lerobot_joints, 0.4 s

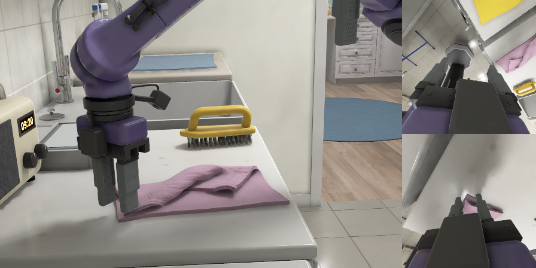R joints 125 15 -14 67 22 -66 -14, 586 -443 35, 0 0 -100, 17 -99 0, 34. L joints 127 -6 75 59 92 116 -157, 480 -96 271, 0 0 -100, 0 -100 0, 94. Torso joints 705. Camera 950 117 315, -67 -69 -27, -71 70 -4
{"right_j1.pos": 124.9, "right_j2.pos": 15.3, "right_j3.pos": -14.4, "right_j4.pos": 67.5, "right_j5.pos": 21.7, "right_j6.pos": -65.9, "right_j7.pos": -14.5, "right_grip.pos": 37, "left_j1.pos": 127.0, "left_j2.pos": -6.5, "left_j3.pos": 74.7, "left_j4.pos": 58.6, "left_j5.pos": 92.4, "left_j6.pos": 115.8, "left_j7.pos": -157.1, "left_grip.pos": 100, "t1.pos": 705.1}

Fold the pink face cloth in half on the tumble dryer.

{"right_j1.pos": 139.4, "right_j2.pos": 15.8, "right_j3.pos": -13.1, "right_j4.pos": 85.2, "right_j5.pos": 12.2, "right_j6.pos": -60.6, "right_j7.pos": -35.5, "right_grip.pos": 41, "left_j1.pos": 127.0, "left_j2.pos": -6.4, "left_j3.pos": 74.8, "left_j4.pos": 58.7, "left_j5.pos": 92.4, "left_j6.pos": 115.8, "left_j7.pos": -157.0, "left_grip.pos": 100, "t1.pos": 705.1}
